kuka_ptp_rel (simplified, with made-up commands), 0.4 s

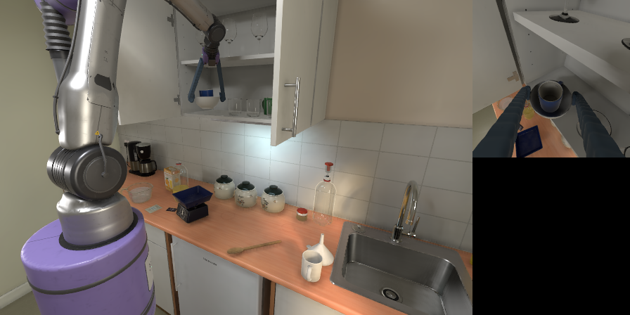R joints -36 12 98 -136 -45 109, 546 623 1598, 11 69 -72, 99 -15 0, 153. Torso joints 430. Camera 170 -664 1652, 38 87 -30, 92 -40 0

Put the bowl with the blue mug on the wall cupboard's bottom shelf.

PTP_REL {A1 -2.97, A2 5.13, A3 -5.85, A4 -1.71, A5 1.87, A6 3.99}
GRIP(137.1)
